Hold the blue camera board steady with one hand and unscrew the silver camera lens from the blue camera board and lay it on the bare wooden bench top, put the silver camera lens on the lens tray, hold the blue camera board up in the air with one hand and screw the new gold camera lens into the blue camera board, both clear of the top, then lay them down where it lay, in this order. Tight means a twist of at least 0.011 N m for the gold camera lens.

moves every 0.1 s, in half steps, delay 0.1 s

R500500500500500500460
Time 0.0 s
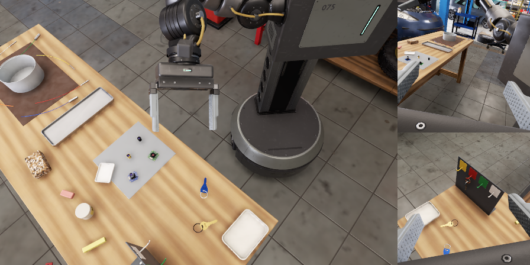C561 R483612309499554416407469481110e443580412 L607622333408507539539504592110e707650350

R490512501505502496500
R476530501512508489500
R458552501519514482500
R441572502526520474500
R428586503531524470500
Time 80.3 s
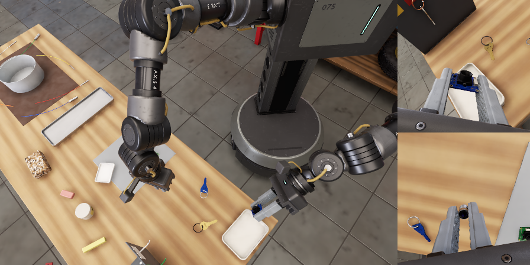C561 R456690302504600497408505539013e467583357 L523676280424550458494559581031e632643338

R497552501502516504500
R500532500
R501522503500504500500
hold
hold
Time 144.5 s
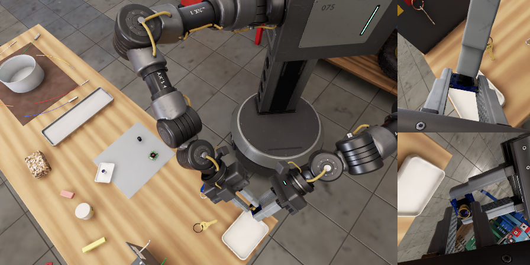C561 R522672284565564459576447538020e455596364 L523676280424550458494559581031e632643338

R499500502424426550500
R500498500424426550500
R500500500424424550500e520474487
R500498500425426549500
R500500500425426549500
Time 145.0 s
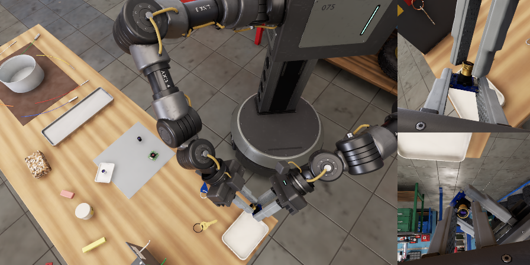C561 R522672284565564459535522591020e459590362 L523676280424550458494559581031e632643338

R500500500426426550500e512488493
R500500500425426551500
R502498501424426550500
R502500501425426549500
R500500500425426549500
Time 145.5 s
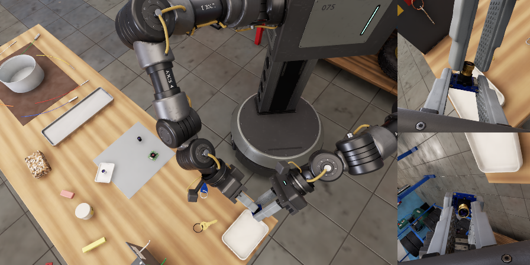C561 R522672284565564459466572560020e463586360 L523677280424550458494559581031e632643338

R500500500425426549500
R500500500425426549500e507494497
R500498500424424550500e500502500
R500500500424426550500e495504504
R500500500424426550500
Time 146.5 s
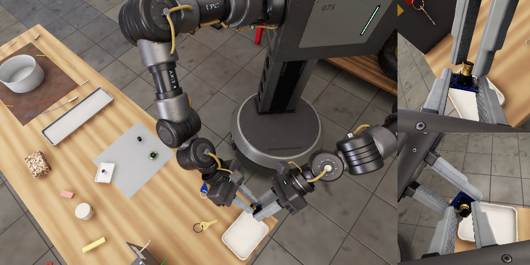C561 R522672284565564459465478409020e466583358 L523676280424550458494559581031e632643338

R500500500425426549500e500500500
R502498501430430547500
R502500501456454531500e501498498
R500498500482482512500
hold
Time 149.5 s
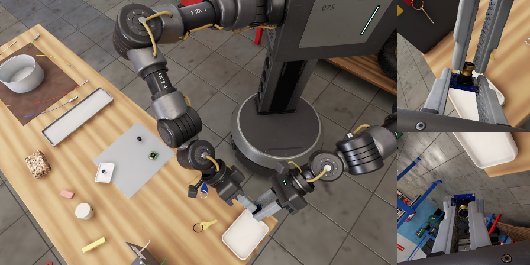C561 R522672284565564459490561579013e455597364 L523676280424550458494559581031e632643338

R502500501574574450500
R500500500575574451500e500498500
R500500500575574451500e500498500
R500498500575574451500e504494498
R502500501574574450500e500500500
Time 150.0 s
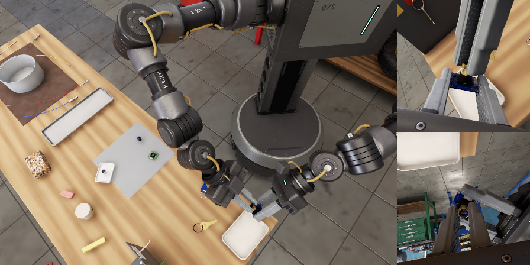C561 R523672284565564459560490580013e455596364 L523676280424550458494559581031e632643338

R500498500575574449500e500500500
R500498500575574449500
R500500500543542471510e500500500
R500500500486486510507
R502498501443444539500
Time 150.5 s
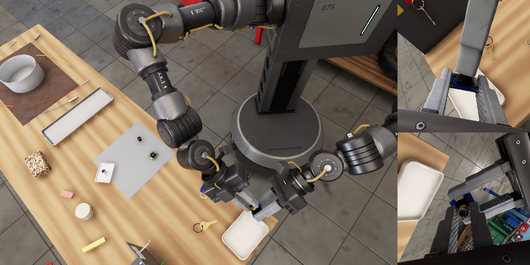C561 R523672284566564459575437522017e455597364 L523676280424550458494559581031e632643338

R502498501428428548500
R502500501425424549500
R500500500425426549500
R500500500424426550500
R500500500424426550500
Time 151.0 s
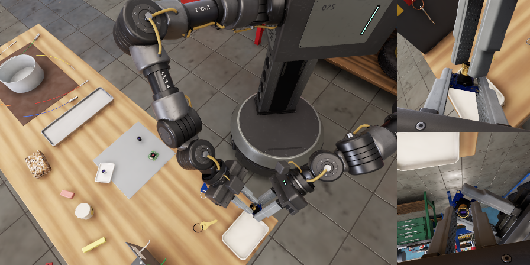C561 R523672284565564459549506587020e458592362 L523676280424550458494559581031e632643338

R500500500425426549500
R500500500426426550500
R500500500426426550500
R502498501425426549500
R501500503425426549500
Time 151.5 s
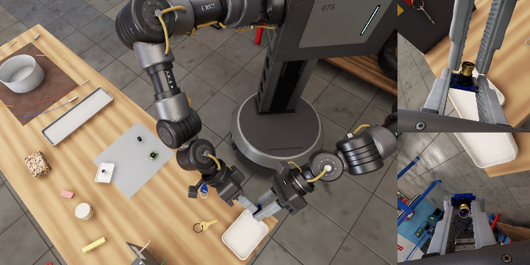C561 R523672283565564460474569567020e463586360 L523676280424550458494559581031e632643338

R499500502425426549500
R500500500425426549500e512490493
R501500498425426549500e504496498
R500500500425426549500e501500498
R500500500425428549500e498500503
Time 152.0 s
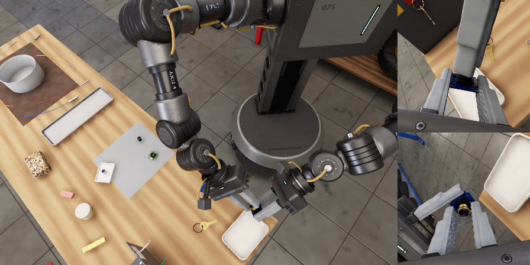C561 R523672284566564460426564480020e466583358 L523676280424550458494559581031e632643338

R500500500425428549500e502498501
R500498500425426549500e500500500
R502498501426426550500e501500498
R502500501426426550500e496502502
R500500500425426549500e497504501
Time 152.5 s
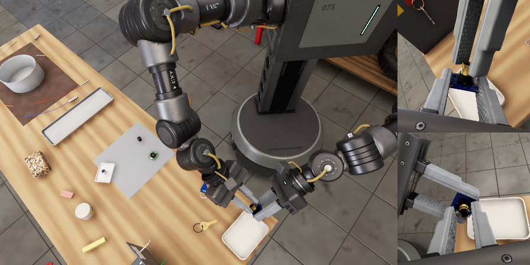C561 R523672284565564459451495413020e466583358 L523676280424550458494559581031e632643338

R500500500425426549500e500502500
R500500500425426549500e503498499
R502498501424426550500e503496499
R500498500440442540500
R500500500470470521500
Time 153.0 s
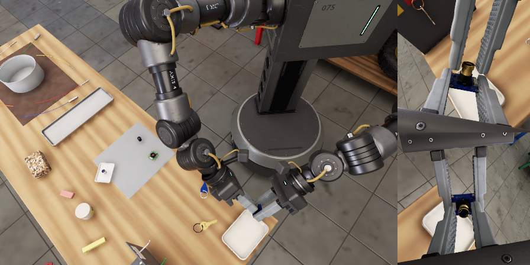C561 R523672284565564459524431432020e466583358 L523676280424550458494559581031e632643338

hold
hold
hold
R502498501500500500489
R502500501505504496500
R502500501530530479500
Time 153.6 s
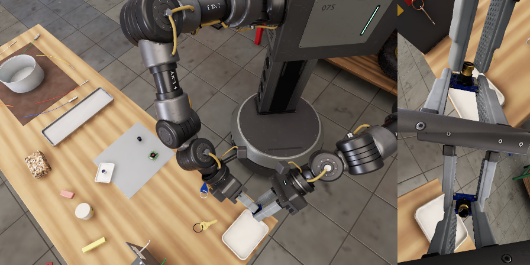C561 R523672284565564459533428439018e467583357 L523676280424550458494559581031e632643338

R500500500559556462500
R500500500572570452500
R500500500575574451500
R500500500575576451500
R502500501575574451500
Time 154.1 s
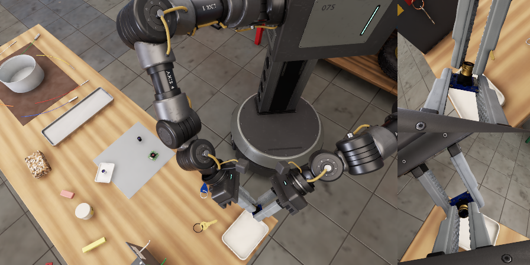C561 R523672283566564460478465409013e463586360 L523677280424550458494559581031e632643338

R502500501576574450500
R500500500574574450500
R500500500575574451500
R502500501575574451500
R502500501575574451500
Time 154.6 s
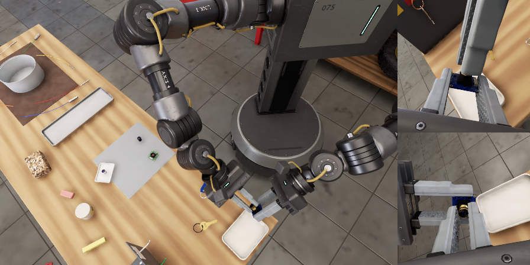C561 R523672283565564459426541446013e458591362 L523677280424550458494559581031e632643338

R502500501575574451500
R500500500575574451500
R500500500574574450500e493512503
R502500501575574451500
R502500501575574451500e499500502
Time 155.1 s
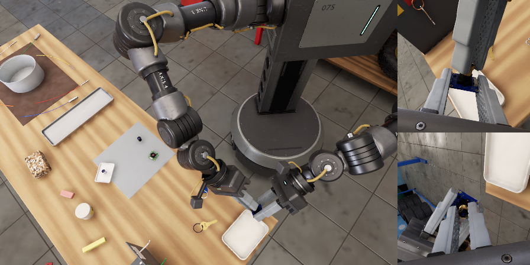C561 R523672283565564459448577537013e455596364 L523676280424550458494559581031e632643338

R502500501575574451500
R502498501575574451500e500500500
R500498500576574450500e500498500
R502500501575574449500e504494498
R502500501574574450500
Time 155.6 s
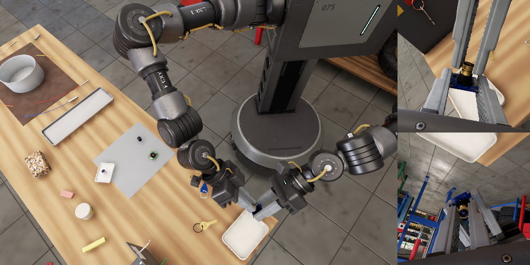C561 R523672284565564459522536591013e455596364 L523676280424550458494559581031e632643338

R502498501575574451500e499502502
R500498500576574450500e501498498
R500500500575574451500
R500500500575574451500e501498498
R500500500565564456510
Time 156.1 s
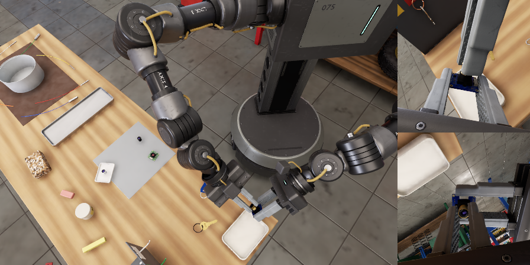C561 R523672284565564459574459554013e455596364 L523676280424550458494559581031e632643338

R500498500515514488507
R500498500462462525500
R502500501431432546500
R502500501424426550500
R502500501425426549500
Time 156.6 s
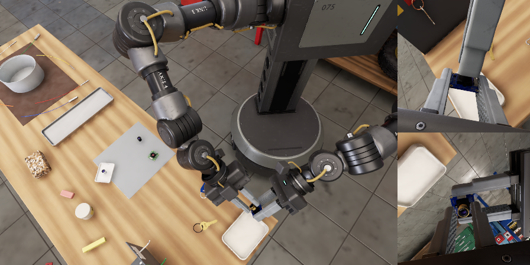C561 R523672283565564459575452546020e456595364 L523676280424550458494559581031e632643338

R500498500425426549500
R500500500425426549500
R500500500424426550500e522474488
R500500500426426550500
R502498501425426551500
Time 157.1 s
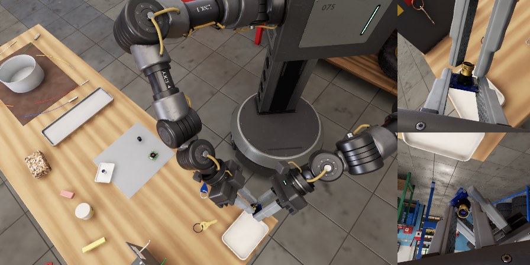C561 R523672284566564459529529591020e460589361 L523676280424550458494559581031e632643338

R502498501424426550500
R500500500425426549500
R500502500425426549500
R500500500425426549500e510492492
R500500500425426549500
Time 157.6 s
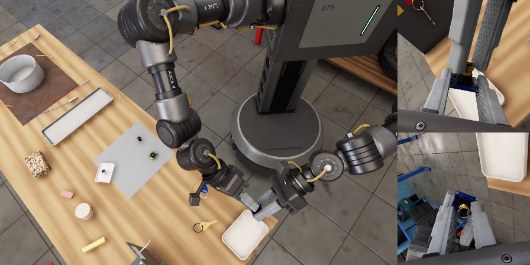C561 R523672284565564459448577536020e466584358 L523676280424550458494559581031e632643338

R500498500425426549500e501500498
R500500500424426550500e499502502
R500500500424426550500e496502502
R502500501424424550500e503496499
R502498501426426550500e500500500
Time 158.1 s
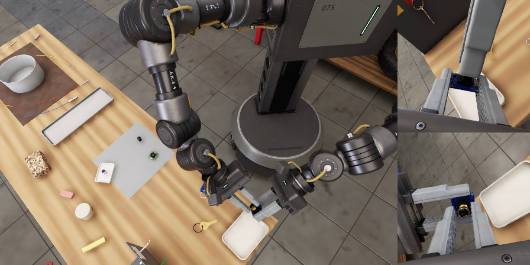C561 R523672283565564459426540445020e466584358 L523676280424550458494559581031e632643338

R500500500425426549500e499502502
R500498500425426549500e500500500
R500500500426426550500e497502501
R502498501424424550500
R500500500424426550500e500502500
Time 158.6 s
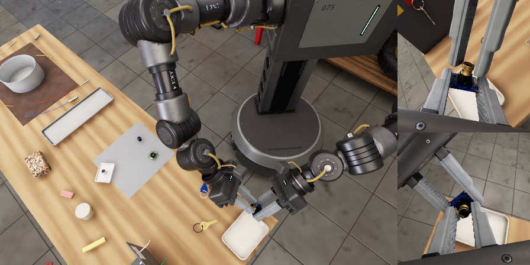C561 R523672283565564459479464409020e466583358 L523676280424550458494559581031e632643338

R500500500429430546500
R500500500454454530500
hold
hold
hold
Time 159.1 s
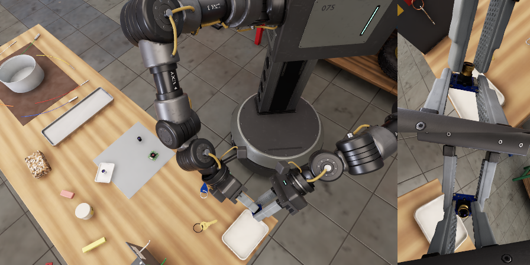C561 R523672283566564459533427440020e467583357 L523676280424550458494559581031e632643338

R500500500500500500490
hold
hold
hold
R502500501517516489500
R502500501546544470496
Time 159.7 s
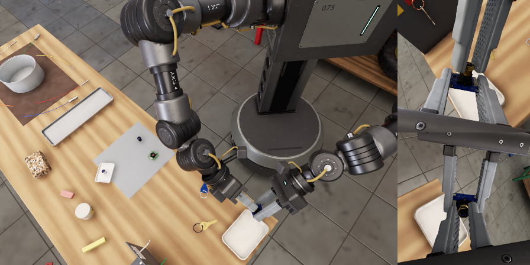C561 R523672283566564459533428440013e467583357 L523676280424550458494559581031e632643338

R500500500566566458500
R500500500574574453500
R499500502575574451500
R502500501574574450500
R500500500574574450500
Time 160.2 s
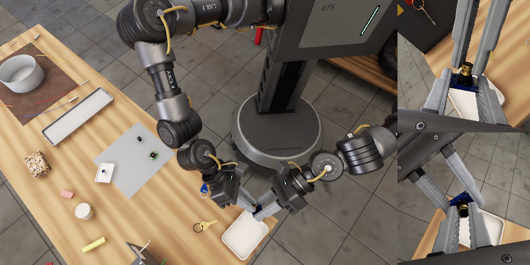C561 R523672283565564460471472408013e463586360 L523676280424550458494559581031e632643338

R500498500576574450500
R500498500575574451500
R502500501575574451500
R502500501575576451500
R500500500575574451500
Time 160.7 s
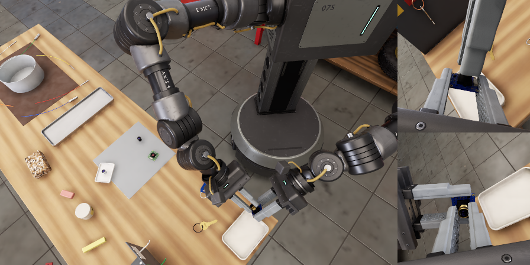C561 R523672283565564460425548454013e458592362 L523676280424550458494559581031e632643338

R500500500574574450500
R500500500575574451500
R502498501575574451500e495506504
R502498501575574451500
R502498501575574451500e500498500
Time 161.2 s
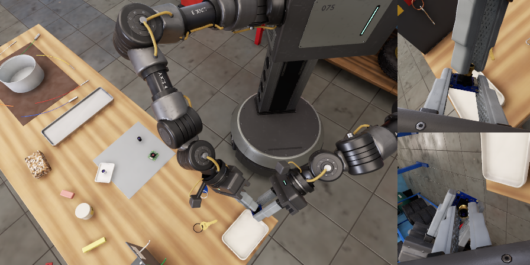C561 R523672283565564460454576546013e455596364 L523676280424550458494559581031e632643338

R500500500575574451500
R500500500575576451500e501498498
R500500500575574451500e500500500
R502498501574574450500e504494498
R502500501575574449500
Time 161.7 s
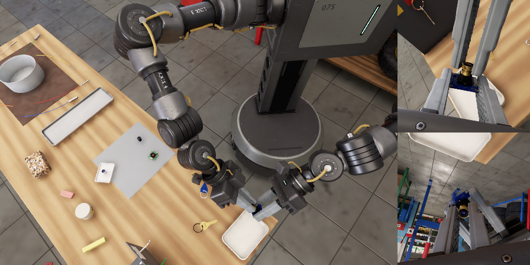C561 R523672283565564459529528591013e455596364 L523676280424550458494559581031e632643338

R500498500575574451500e500500500
R499500502575574451500e500500500
R500500500576574450500e503494499
R502500501574574450500
R500498500542542473510
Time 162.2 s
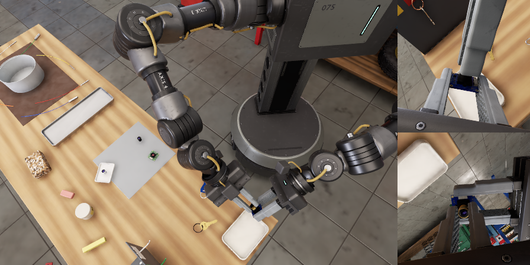C561 R523672284565564459575452545013e455596364 L523677280424550458494559581031e632643338

R499498502486486510507
R500500500444442537500
R502500501428426548500
R502500501425426549500
R502498501425426549500e515474491
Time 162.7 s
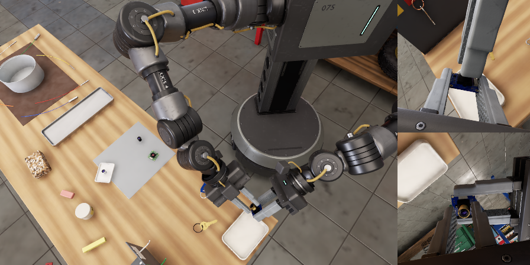C561 R523672284565564460571466561020e456594363 L523676280424550458494559581031e632643338

R500498500425426549500
R500500500425426549500
R500500500425426549500
R500500500425426549500
R500500500425426549500
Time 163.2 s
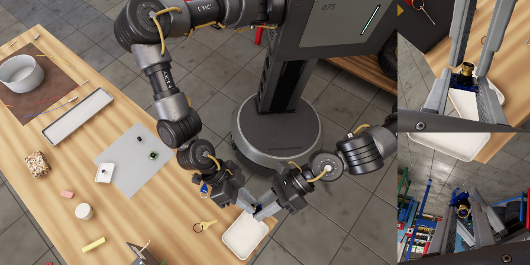C561 R523672284566564460514542590020e460589361 L523676280424550458494559581031e632643338

R502498501425428549500
R500498500425428549500
R500500500425426549500
R500500500426426550500e515488491
R503500499424426550500e508494496
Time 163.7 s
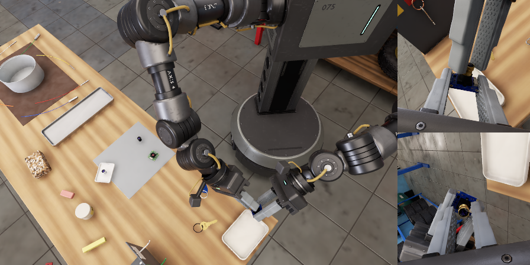C561 R523672284566564459443577529020e465584358 L523676280424550458494559581031e632643338

R502500501424426550500e503498499
R500500500425426549500e496504502
R500498500425426549500
R500500500426426550500e500500500
R502500501426426550500
